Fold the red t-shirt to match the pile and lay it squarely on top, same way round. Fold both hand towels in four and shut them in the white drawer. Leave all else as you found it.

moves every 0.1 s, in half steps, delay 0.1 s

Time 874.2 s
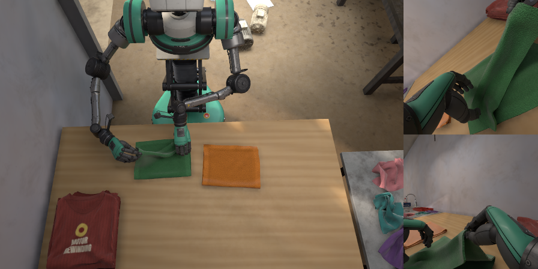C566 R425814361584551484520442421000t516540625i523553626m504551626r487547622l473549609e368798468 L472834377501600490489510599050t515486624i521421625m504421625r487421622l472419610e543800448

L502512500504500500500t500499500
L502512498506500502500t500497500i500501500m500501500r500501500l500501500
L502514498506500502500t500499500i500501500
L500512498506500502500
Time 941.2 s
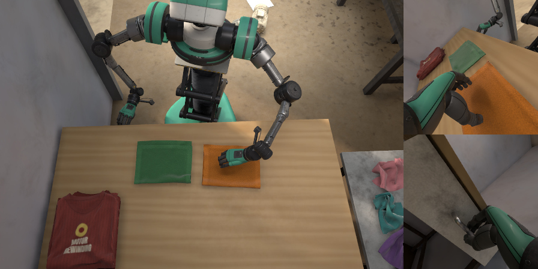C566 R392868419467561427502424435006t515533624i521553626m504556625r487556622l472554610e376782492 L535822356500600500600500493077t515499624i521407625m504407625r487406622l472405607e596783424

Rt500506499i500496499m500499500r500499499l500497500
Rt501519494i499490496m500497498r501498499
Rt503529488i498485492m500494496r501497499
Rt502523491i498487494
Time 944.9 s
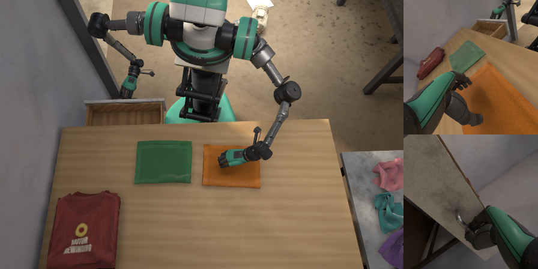C566 R390868467466576445502442418000t516538623i519550625m504555625r487557622l472551610e373769511 L534822356500600500600500493077t515499624i521407625m504407625r487406622l472405607e596783424

R504496544506500499500
R504496536506500499500
R504496528
hold
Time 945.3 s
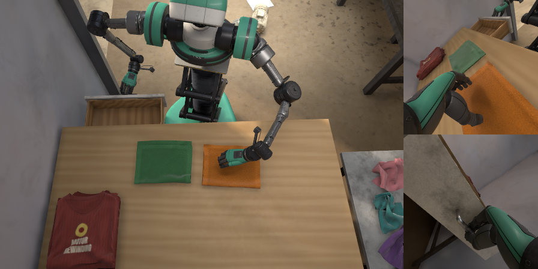C566 R390869473466578448503445416000t516538623i519550625m504554625r487557622l472551610e373767513 L534822356500600500600500493077t515499624i521407625m504407625r487406622l472405607e596783424

hold
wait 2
R505496511
R505496515502502500500
R504496520
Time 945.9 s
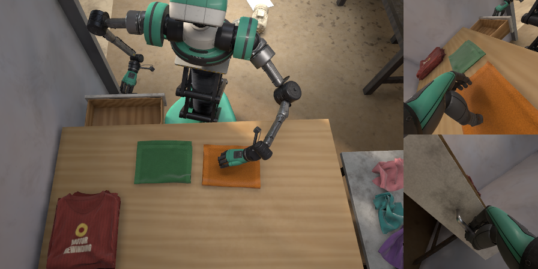C566 R390869474466578448503446416000t515539623i519550625m504554625r487557622l472551610e373767513 L534822356500600500600500493077t515499624i521407625m504407625r487406622l472405607e596783424

R504496520
R505496521502500498500
R505496521503500497500
R505496521
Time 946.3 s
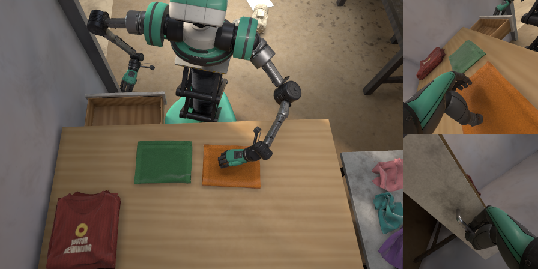C566 R390869477466579449503447415000t515539623i519550625m504554625r487557622l472551610e373767513 L534822356500600500600500493077t515499624i521407625m504407625r487406622l472405607e596783424

R504496520
R504496520502500500500
R505496521
R505496521504502499500
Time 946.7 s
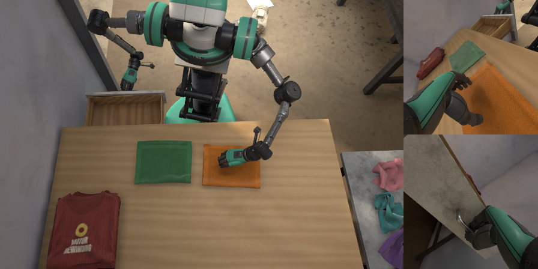C566 R390869479466579449503447415000t515539623i519550625m504554625r487557622l472551610e373767514 L534822356500600500600500493077t515499624i521407625m504407625r487406622l472405607e596783424

R505496521
R506496519
R505496521502500500500
R505496521504500499500
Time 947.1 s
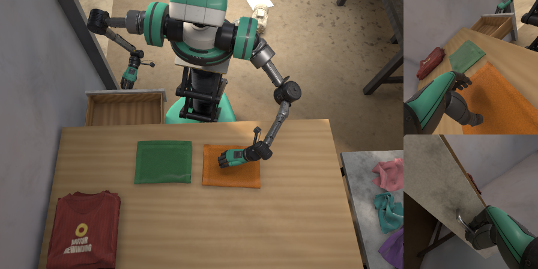C566 R390869482466580451503448414000t515539623i519550625m504554625r487557622l472551610e373767514 L534822356500600500600500493077t515499624i521407625m504407625r487406622l472405607e596783424

R505496521
R506496519
R506496519
R506496519504500499500
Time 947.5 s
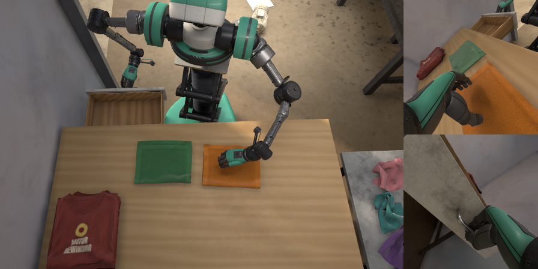C566 R390869484466581452503449414000t515539623i519550625m504554625r487557622l472551610e373766514 L534822356500600500600500493077t515499624i521407625m504407625r487406622l472405607e596783424

R507496521
R507496521
R507496521
R507496521503502497500
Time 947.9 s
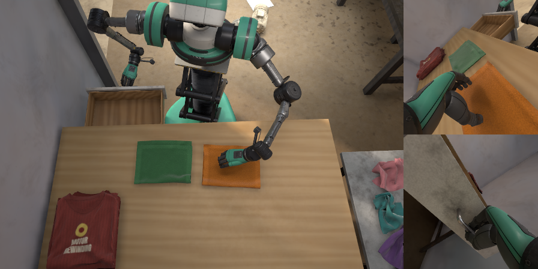C566 R390869487466581453503451413000t515539623i519550625m504554625r487557622l472551610e373766515 L534822356500600500600500493077t515499624i521407625m504407625r487406622l472405607e596783424

R507496521
R507496521
R506496519502500500500t504526487i500484492r501493497
R506496519
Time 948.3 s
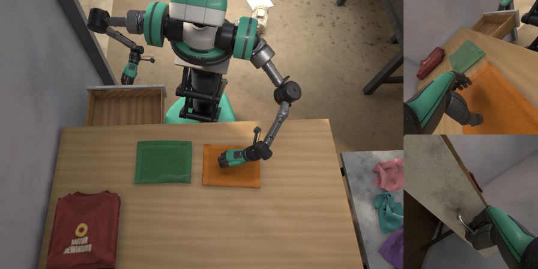C566 R390869489466582454502452412000t515539623i520550625m504554625r487557622l472551610e373766515 L534822356500600500600500493077t515499624i521407625m504407625r487406622l472405607e596783424

R507496521504500499500
R507496521
R507496521t505527487i499484493m500492496l500499500
R507496521
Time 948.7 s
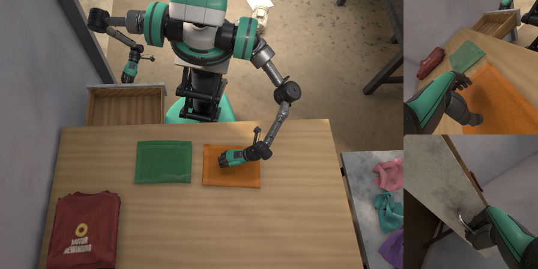C566 R390869492466582455503453412000t515540623i520550625m504554625r487558622l472550610e373766515 L534822356500600500600500493077t515499624i521407625m504407625r487406622l472405607e596783424

R507496521504500499500
R506496519
R506496519i500482492l500499500
R506496519
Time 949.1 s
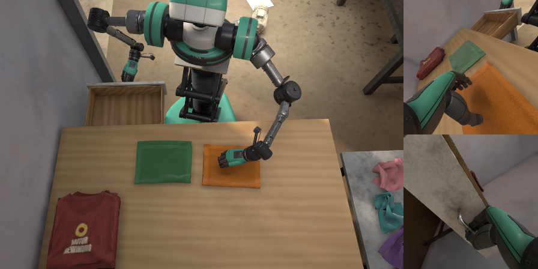C566 R390869494466583456503454411000t515540623i520550625m504554625r487557622l472549610e373766515 L534822356500600500600500493077t515499624i521407625m504407625r487406622l472405607e596783424

R507496521502502498500
R507496521
R507496521504500499500
R507498521
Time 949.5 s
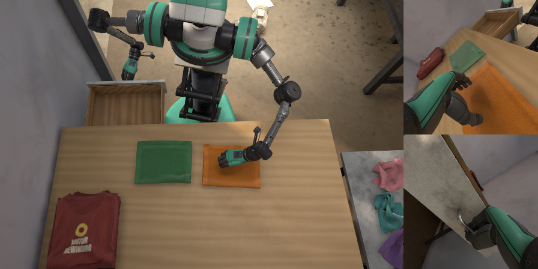C566 R389869497466584457502455411000t515539623i521550625m504553624r487557622l472549610e373766516 L534822356500600500600500493077t515499624i521407625m504407625r487406622l472405607e596783424

R508498519
hold
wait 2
R508496508
R507496513502502500500
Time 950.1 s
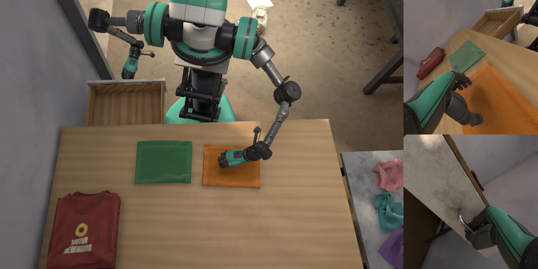C566 R389869498466584457503455411000t515539623i521550625m504553624r487557622l472549610e373766516 L534822356500600500600500493077t515499624i521407625m504407625r487406622l472405607e596783424

R506496519504502499500
R507496521
R507496521
R506498519502500500500
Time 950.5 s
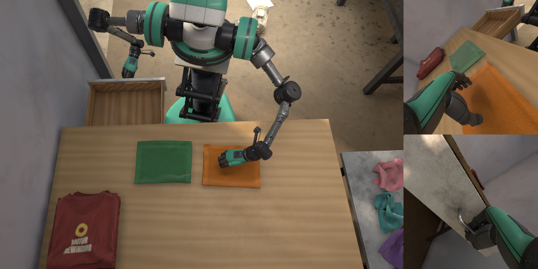C566 R389869501466584458502457410000t515539623i521550625m504553624r487557622l472549610e373766516 L534822356500600500600500493077t515499624i521407625m504407625r487406622l472405607e596783424

R506498519504500499500
R506496519
R506496519t506528487i498481491m501494497
R506498519502500500500
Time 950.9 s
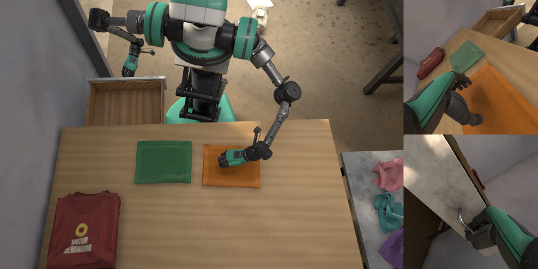C566 R389869503466585460502458409000t515539623i521550625m504553624r487557622l472549610e373766516 L534822356500600500600500493077t515499624i521407625m504407625r487406622l472405607e596783424

R506498519e502498510
R507496521504500499500
R507496521
R500498502500500500500
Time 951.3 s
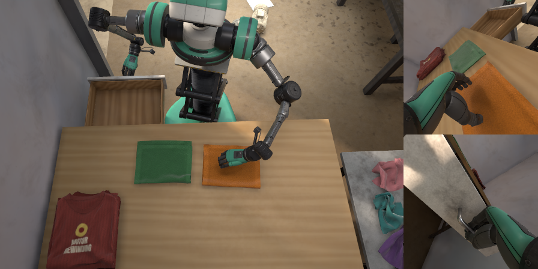C566 R389869504466585460503459409000t515540623i521551626m504554625r487558622l472549610e373766517 L534822356500600500600500493077t515499624i521407625m504407625r487406622l472405607e596783424

Rt506527487i498479490m500493496
R502498502
hold
hold
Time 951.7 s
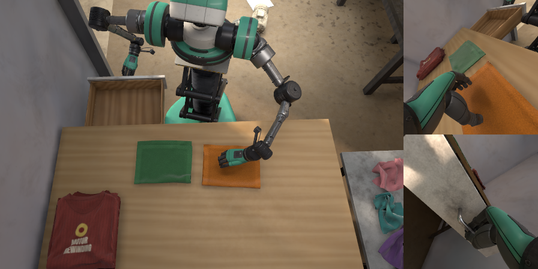C566 R389869504466585460503458409000t516540623i520550625m504553624r487557622l472549610e373766517 L534822356500600500600500493077t515499624i521407625m504407625r487406622l472405607e596783424

hold
R500500500500500500500
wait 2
R500498502i499481490m501495498r501495498
Rt505525489i499483492m501496499
Rt502512496i500492497m500498499r500498499
Rt500499500i499501501m499501500r499500500
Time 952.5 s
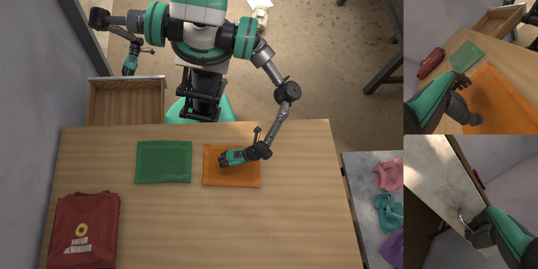C566 R389869504466585460503458409000t516539623i521550626m504552624r487557622l472549610e373766517 L534822356500600500600500493077t515499624i521407625m504407625r487406622l472405607e596783424

Ri499501500r500501500l500501500
Rt500499500i499501500m500502500r500502500l500502500
Rt500499500i499502500m500502500r500502500l500503500
Rt500497499i499504499m500504499r500504500l500505500
Rt499489500i500510499m500511500r500508500l499514500
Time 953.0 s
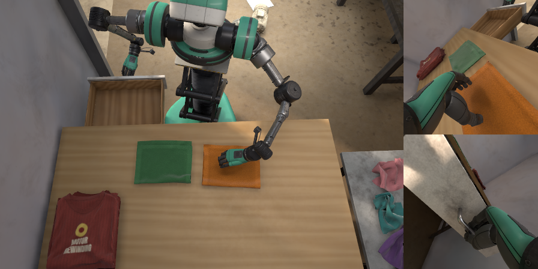C566 R389869504466585460503459409003t516537623i520553625m504556624r487560622l472552609e373766517 L534822356500600500600500493077t515499624i521407625m504407625r487406622l472405607e596783424

Rt499485501i501515501m500513501r500512500l499518500
Rt499489501i501515500m500512501r500509500l500513500
Ri501509500m500511501l501509500
Rm500511501l501505500
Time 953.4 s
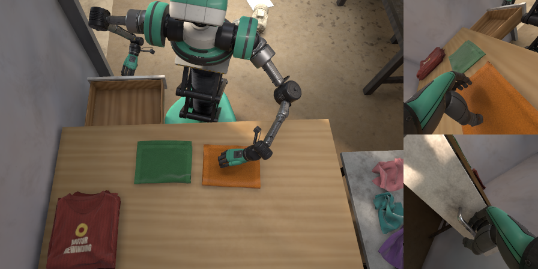C566 R389869505466585460503459409028t515523624i520569625m504565624r487571622l472569610e373766517 L534822356500600500600500493077t515499624i521407625m504407625r487406622l472405607e596783424

Rm500511501
Rm500510501
Rm500509501
hold
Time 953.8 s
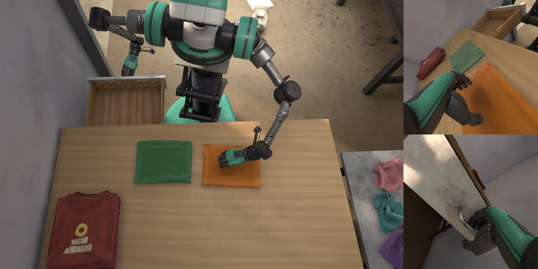C566 R389869505466585460503458409034t515522624i521571625m504571625r487572622l472573610e373766517 L534822356500600500600500493077t515499624i521407625m504407625r487406622l472405607e596783424

hold
R511484504 L496500493502496500500
R521468512m501506500 L493502487502494502500l500501500
R522442516498500500500 L488502482504490501500
R513422511496502499500t500499500i500501500m500499500l500501500 L487502480504488501500
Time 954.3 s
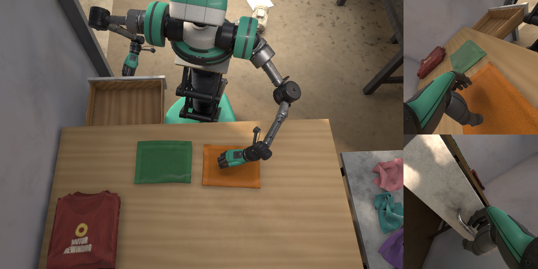C566 R392865506466585460503458409037t515522624i521571625m504577626r487572622l472573610e373763518 L534822355499600501600501496077t515499624i521407625m504407625r487406622l473406607e594783423

R499408504492502500500m499495500 L486500483504488501500l500501501
R489406494489500498500i500502500m499496500r500501500l500502500 L489500486502490502500i500501500l500502501
R479414480485500497500t500499500m500498500 L489500486502492502500l500501500
R473428463483500498500t500498500r500502500l500502500 L489500486502492502500l500499500
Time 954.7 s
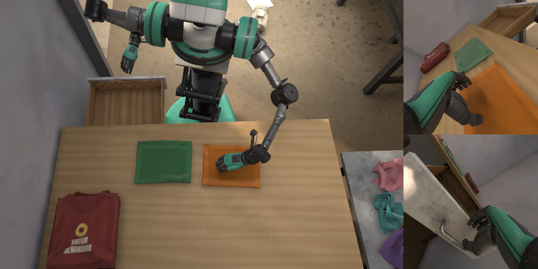C566 R390845506466583455502452412036t515522624i521573625m504573625r487573622l472575610e373747519 L531822351498600504600502504077t515499624i521407625m504407625r487406622l473408608e591784421

R472454439485500499500t500499500 L491502488502492500500l500499500
R474476420487498499500t500499500i500501500m500501500 L492500492502494500500
R478490409490500500500 L495500495500496500500l500499500
R481492406492500500500t500499500i500501500r500501500l500501500 L495500495500496502500t500499500m500501500r500501500l500499500
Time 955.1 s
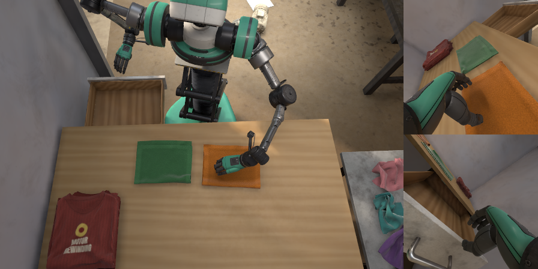C566 R386839493467579448502446416038t515520624i521573625m504574625r487574622l472576610e375737519 L529822349498600506600502508077t515499624i521408625m504407625r487406622l472406608e590784420

R483492405492500500500e508484510 L497500495
R487492407492500500500t500499500i500501500m500501500l500501500 L497500495502496500500
R487490407492500500500 L497498497
R492490408494500499500t501498500i500502500m500502500r500501500l500502500 L495498497500496500500
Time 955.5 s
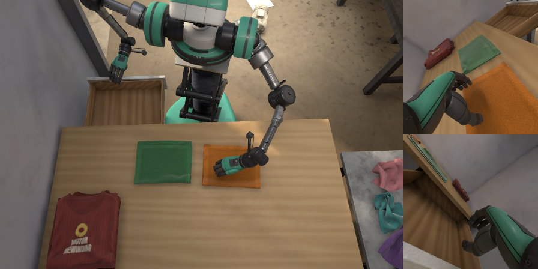C566 R383838474467576444501441419040t514520624i521574625m504575626r487575622l472577610e376735520 L528822348498600506599502511076t515499624i521408625m504408625r487407622l472406607e589784419

R496488407494500499500i500501500m500501500 L495500495500496502500
R504488407t500498500i500502500m500502500r500502500l500502500 L495500495502496502500
R506486407t500498500 L496500493502496500500
R508484406t500497500i500502500m500502500r500503500l500502500 L496500493502496500500
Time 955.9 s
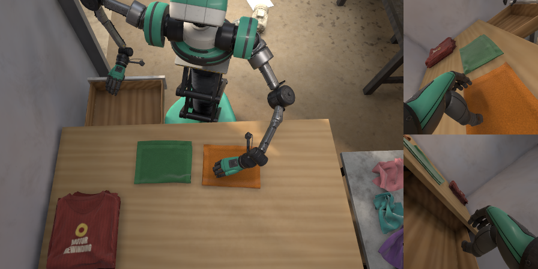C566 R382836455467574442501439421044t515518624i521576625m504576626r487576622l472579610e376736521 L527822347497600507599502513076t515499624i521408625m504408625r487407622l472406607e588784418

R510482406 L494500493500496500500
R512482407500498500500t500498500i500502500m500502500r500503500l500502499 L494500493500496502500
R516482408t500498500i500502500m500502500l500502499 L495500495500496502500
R516482408t500498500i500502500m500502500r500502500l500503500 L495500495502496502500
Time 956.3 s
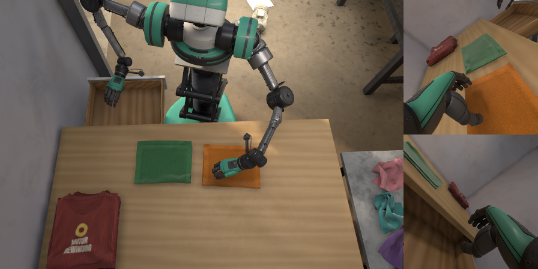C566 R384833436467575442501439421049t515515624i521578625m504579626r487580622l472581609e375740520 L526823346496600508599502516076t515499624i521408625m504408625r487407622l472406607e587784418

R518482408503500497500t500498500i500502500m500502500 L494500493502496500500
R520480407508502492500t500498500i500502500m500502500r500502500l500502500 L494500493502496500500i500501500l500501500
R527478410513504485500t500498500i500502500 L494500493500496500500
R534478413515506482500t500498500i500502500m500502500r500502500l500502500 L497498495500496500500
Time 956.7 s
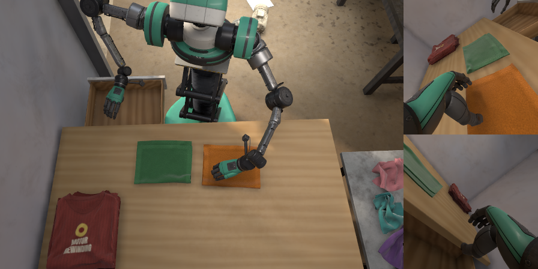C566 R388829415471579446497443418054t515512624i521581625m504581626r487582622l472584609e373748516 L525823345496600509598502519076t515499624i521408625m504408625r487407622l472407607e586784417

R543478417516504482500i500502500 L497498495502496500500
R548480420518504482500t500498500i500502500m500502500r500502500 L497500495502496502500
R552480423518504480500l500501500 L495500495500496502500
R557480424518506480500t500498500i500502500m500502500r500502500 L497500495500496500500
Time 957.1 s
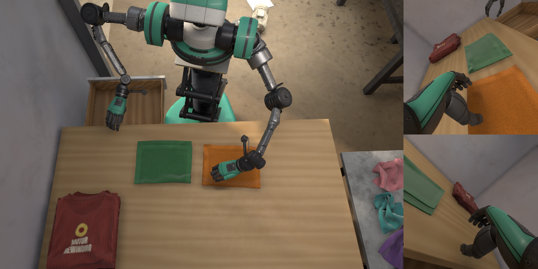C566 R398826399480588457487454412058t515510624i521583625m504583626r487584622l472586609e371759508 L524823343495599510598503522076t515499624i521408625m504408625r487407622l472407607e585784417

R562482429518506480500t500498500l500501500 L495500495500496500500
R567484434518506480500t500498500i500502500m500502500r500502500l500502500e509564420 L495500495502496500500t500499500m500501500r500501500
R572488439516508482500t500498500i500502500m500502500r500502500l501501500e517560412 L495500495502496502500
R578490444513512485500t500498500m500502500l501502500e526560406 L494498493502496502500
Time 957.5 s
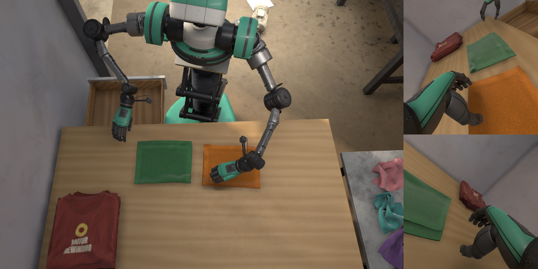C566 R409823387490594467478466409062t515509624i521585625m504585626r487586622l472588609e373772493 L523823343495599510597502524075t515498624i521408625m504408625r487408622l472407607e583784416

R581494451509518486500t500497500i500502500m500503500r501503500l500502500e536560404 L496500493500496500500
R585494457508520488500m500502500 L497502495500496500500
R587494460506520489500t500497500i500503500m500502500r500503500l500502499 L495500495500496500500
R589494466506520490500m500502500l500502499 L495498495502496502500
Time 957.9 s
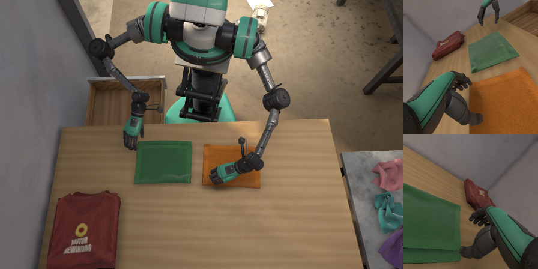C566 R426822377496597475464475410067t515506624i521587625m504588626r488589622l472589609e381784474 L522823341494599511596503527074t515498624i521408625m504409625r487408622l472407607e583784415

R590496470506520490500t500498500i500502500m500502500r500502500l500503499 L495498495502496502500
R591496476506520490500i500502500m500502500e572530416 L496500493502496500500
R592498482506520490500e573524424 L494500493500496500500
R594498489506520490500e577520432 L495500495500496500500
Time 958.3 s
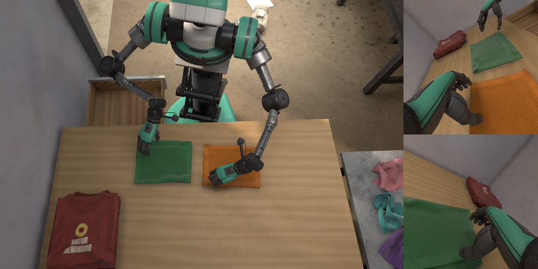C566 R444822372499598479450482415072t515504624i521590625m504590626r488591622l473592608e395790457 L521823340494599512595502530074t515498624i521408625m504409625r487408622l472407607e581784414

R595498493506518490500e579518439 L495500495502496500500
R596500497505516493500e578514446 L497500495502496500500
R596500497505514493500 L497500495502496502500
R596500499505512493500 L495500495500496502500i500501500l500500501
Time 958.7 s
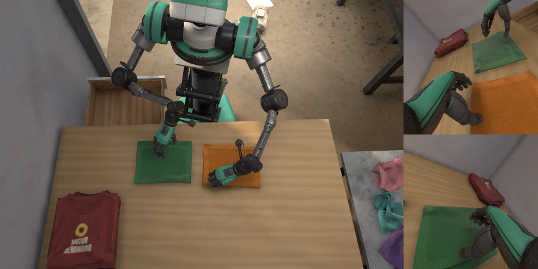C566 R463822370503599483439488421072t515504624i521591625m504591626r488591622l473592608e411794446 L520823339493599513595502532074t515498624i521408625m504409625r487408622l472407607e580784414

R596502499503512493500 L495498495500496502500
R594502500503512493500 L495498495500496500500
R595502501505514493500e588498470 L495500495502496500500
R593502502505512493500e585494475 L495500495502496500500
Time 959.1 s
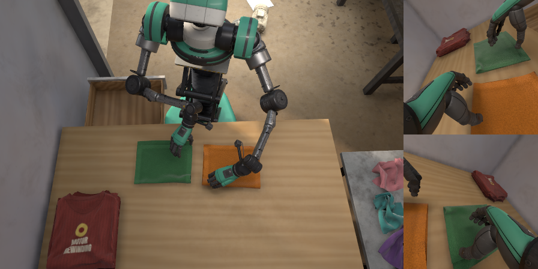C566 R482822370506599485432493427072t515504624i521591625m504591626r488591622l473592608e428795439 L519823338492599513594503535074t515498624i521409625m504409625r487408622l472407608e579784413

R578504501503510493500e570492482 L497500495
R555502500501508496500e548488487 L497498497500498500500
R529500502e525488490
hold
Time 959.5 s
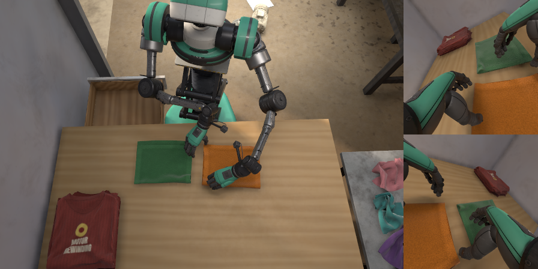C566 R497823370509599487427497432072t515504624i521591625m504591626r488591622l473592608e439792436 L519823337492599514593502537074t515498624i521409625m504409625r487408622l472407608e578783413

L500500500
hold
hold
B500501497
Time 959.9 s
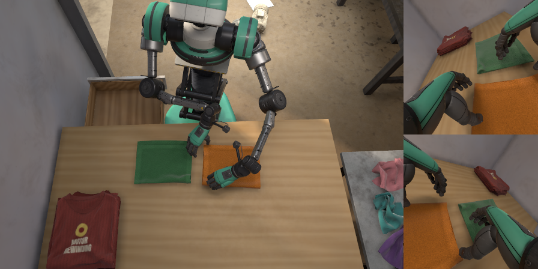C566 R497823370509599487427497432072t515504624i521591625m504591626r488591622l473592608e439792436 L519823337492599514593502537074t515498624i521409625m504409625r487408622l472407608e578783413

B500504487
B500509472
B501514457
B502518444
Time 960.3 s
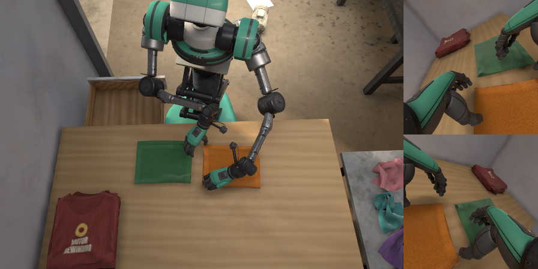C566 R491823370508599486423497437072t515504624i521591625m504591626r488591622l473592608e438792440 L511823335493599514595502531074t515498624i521409625m504409625r487408622l472407608e575783407

B503521433
B503523425
B503524421
B503524420
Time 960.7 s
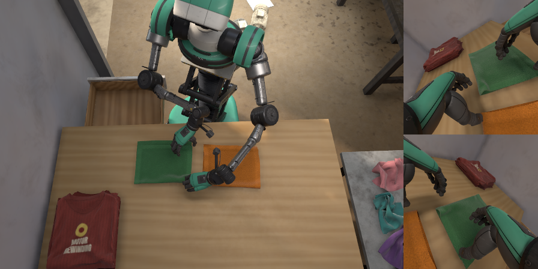C566 R475823371505599485412497453072t515504624i521591625m504591626r488591622l473592608e436792450 L487823333496599515599502511074t515498624i521409625m504409625r487408622l472407608e564783391

B503524422
B503523427
B502521435
B502517446
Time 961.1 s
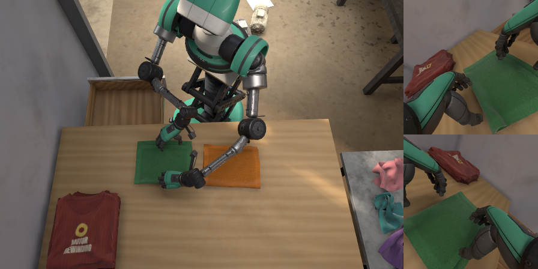C566 R458823375502599484404497472072t515504624i521591625m504591626r488591622l473592608e436792460 L462823336499599516600502491074t515498624i521409625m504409625r487408622l472407608e549783377

B501512459
B501508474
hold
hold
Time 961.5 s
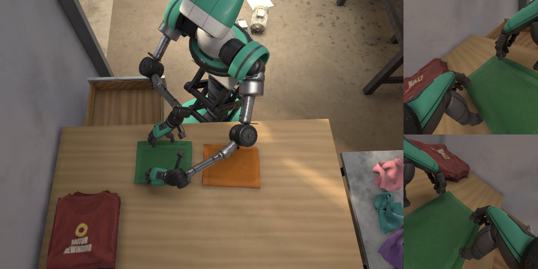C566 R451823378501599484402497480072t515504624i521591625m504591626r488591622l473592608e437792465 L452823338501599516598502482074t515498624i521409625m504409625r487408622l472407608e542783372

hold
hold
hold
R500500500 L500500500
R500506500 L500504500
